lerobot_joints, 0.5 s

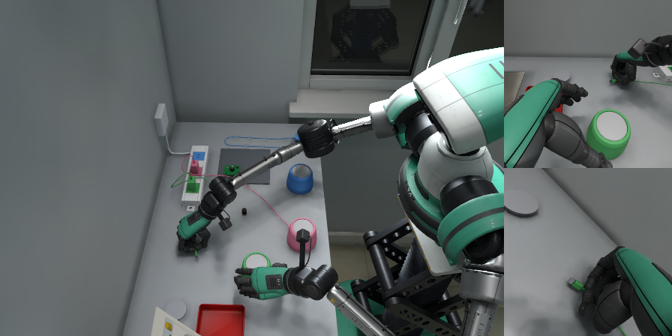R joints 68 15 -63 55 46 -53 28, 684 -57 859, -2 10 -99, 98 19 0, 0, tips 17 38 107, 19 51 108, 7 43 69, -10 41 62, -21 40 56. L joints 37 54 -39 120 50 -52 70, 504 92 961, 5 -64 -76, -100 -8 0, 96, tips 15 13 123, 22 -106 124, 4 -106 125, -13 -107 122, -28 -104 102. Torso joints 271. Base. Camera 574 716 1962, -6 -70 -71, -100 9 -1
{"right_j1.pos": 68.1, "right_j2.pos": 15.1, "right_j3.pos": -62.7, "right_j4.pos": 54.9, "right_j5.pos": 46.5, "right_j6.pos": -53.3, "right_j7.pos": 28.1, "right_grip.pos": 0, "right_thumb_x.pos": 16.9, "right_thumb_y.pos": 38.3, "right_thumb_z.pos": 107.4, "right_index_x.pos": 19.1, "right_index_y.pos": 50.9, "right_index_z.pos": 108.4, "right_middle_x.pos": 6.8, "right_middle_y.pos": 43.1, "right_middle_z.pos": 69.0, "right_ring_x.pos": -9.7, "right_ring_y.pos": 41.3, "right_ring_z.pos": 61.8, "right_little_x.pos": -21.1, "right_little_y.pos": 40.0, "right_little_z.pos": 55.9, "left_j1.pos": 36.6, "left_j2.pos": 53.5, "left_j3.pos": -39.3, "left_j4.pos": 120.0, "left_j5.pos": 49.7, "left_j6.pos": -51.7, "left_j7.pos": 69.6, "left_grip.pos": 100, "left_thumb_x.pos": 15.3, "left_thumb_y.pos": 12.7, "left_thumb_z.pos": 122.8, "left_index_x.pos": 21.5, "left_index_y.pos": -105.8, "left_index_z.pos": 124.2, "left_middle_x.pos": 3.7, "left_middle_y.pos": -106.5, "left_middle_z.pos": 125.2, "left_ring_x.pos": -12.6, "left_ring_y.pos": -106.6, "left_ring_z.pos": 122.0, "left_little_x.pos": -28.0, "left_little_y.pos": -104.1, "left_little_z.pos": 102.4, "t1.pos": 271.3, "forward.pos": 0.0, "left.pos": 0.0, "turn_left.pos": 0.0}

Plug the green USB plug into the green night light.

{"right_j1.pos": 68.0, "right_j2.pos": 15.1, "right_j3.pos": -62.7, "right_j4.pos": 55.0, "right_j5.pos": 46.4, "right_j6.pos": -53.3, "right_j7.pos": 28.2, "right_grip.pos": 0, "right_thumb_x.pos": 18.1, "right_thumb_y.pos": 44.4, "right_thumb_z.pos": 104.3, "right_index_x.pos": 20.2, "right_index_y.pos": 45.1, "right_index_z.pos": 104.4, "right_middle_x.pos": 6.8, "right_middle_y.pos": 43.2, "right_middle_z.pos": 69.3, "right_ring_x.pos": -9.8, "right_ring_y.pos": 41.3, "right_ring_z.pos": 61.9, "right_little_x.pos": -21.4, "right_little_y.pos": 40.2, "right_little_z.pos": 55.3, "left_j1.pos": 34.8, "left_j2.pos": 46.8, "left_j3.pos": -44.6, "left_j4.pos": 114.1, "left_j5.pos": 40.9, "left_j6.pos": -47.9, "left_j7.pos": 70.6, "left_grip.pos": 100, "left_thumb_x.pos": 15.5, "left_thumb_y.pos": 12.6, "left_thumb_z.pos": 122.3, "left_index_x.pos": 21.5, "left_index_y.pos": -105.8, "left_index_z.pos": 124.3, "left_middle_x.pos": 3.8, "left_middle_y.pos": -106.7, "left_middle_z.pos": 125.1, "left_ring_x.pos": -12.5, "left_ring_y.pos": -106.1, "left_ring_z.pos": 121.8, "left_little_x.pos": -27.6, "left_little_y.pos": -104.5, "left_little_z.pos": 102.6, "t1.pos": 271.5, "forward.pos": 0.0, "left.pos": 0.0, "turn_left.pos": 0.0}
